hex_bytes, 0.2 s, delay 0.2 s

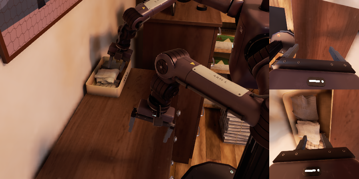R -102 680 1096, -30 95 6, 93 31 -19, 51. L 42 625 591, -20 98 4, -96 -21 20, 110. Base. Camera 766, 0 60 80, 100 0 0

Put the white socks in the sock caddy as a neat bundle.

8869A36F07D08087FE2B6806802803800800800005800800800
